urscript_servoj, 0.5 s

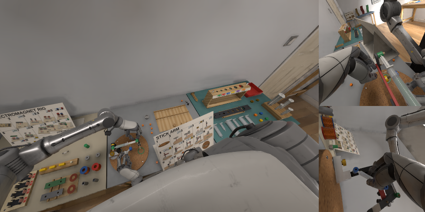R joints 11 6 -92 63 -100 -84 82, 362 99 116, 96 -16 -21, 26 65 71, 10, tips 16 37 134, 25 63 136, 7 63 135, -11 47 60. L joints 48 37 -73 109 87 -56 -24, 420 8 161, -31 4 -95, 14 99 0, 11, tips 16 -37 134, 25 -64 136, 7 -64 135, -11 -65 131. Torso joints 915. Base. Head -24 52. Camera 123 -30 827, 56 -25 -79, -41 -91 0
servoj([0.1964, 0.1019, -1.6080, 1.1034, -1.7378, -1.4748, 1.4302]) # right
rq_move(231) # right
set_thumb([0.016, 0.037, 0.134]) # right
set_index([0.025, 0.063, 0.136]) # right
set_middle([0.007, 0.063, 0.135]) # right
set_ring([-0.011, 0.047, 0.060]) # right
servoj([0.8435, 0.6493, -1.2745, 1.9002, 1.5212, -0.9827, -0.4142]) # left
rq_move(228) # left
set_thumb([0.016, -0.037, 0.134]) # left
set_index([0.025, -0.064, 0.136]) # left
set_middle([0.007, -0.064, 0.135]) # left
set_ring([-0.011, -0.065, 0.131]) # left
set_torso([0.915])
set_base([0.000, 0.000, 0.0000])
set_head([-0.4202, 0.9077])

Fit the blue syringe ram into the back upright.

servoj([0.1970, 0.0979, -1.6053, 1.0919, -1.7427, -1.4847, 1.4373]) # right
rq_move(255) # right
set_thumb([0.019, 0.051, 0.130]) # right
set_index([0.025, 0.055, 0.133]) # right
set_middle([0.007, 0.056, 0.132]) # right
servoj([0.8435, 0.6493, -1.2746, 1.9010, 1.5205, -0.9826, -0.4133]) # left
rq_move(229) # left
set_thumb([0.017, -0.037, 0.134]) # left
set_base([0.000, 0.000, -0.0003])
